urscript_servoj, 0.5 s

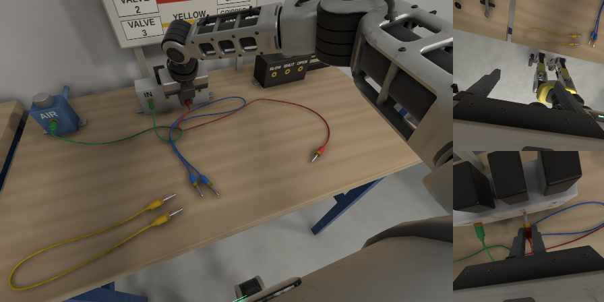R joints 91 16 -107 69 78 -62 58, 610 -83 58, 37 0 -93, 0 -100 0, 14. L joints 25 123 23 129 -33 102 -135, 199 278 351, 0 0 -100, 0 -100 0, 110. Torso joints 416. Base. Head -20 52. Camera 111 -26 433, 58 -21 -78, -34 -94 0
servoj([1.5961, 0.2877, -1.8636, 1.1973, 1.3695, -1.0869, 1.0095]) # right
rq_move(222) # right
servoj([0.4328, 2.1510, 0.3997, 2.2549, -0.5816, 1.7863, -2.3514]) # left
rq_move(0) # left
set_torso([0.416])
set_base([0.000, 0.000, 0.0000])
set_head([-0.3502, 0.8996])

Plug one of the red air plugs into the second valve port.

servoj([1.5732, 0.2426, -1.8458, 1.0758, 1.3863, -1.0776, 0.9305]) # right
rq_move(255) # right
servoj([0.4268, 2.1530, 0.4001, 2.2528, -0.5836, 1.7837, -2.3536]) # left
set_base([0.000, 0.000, 0.0002])
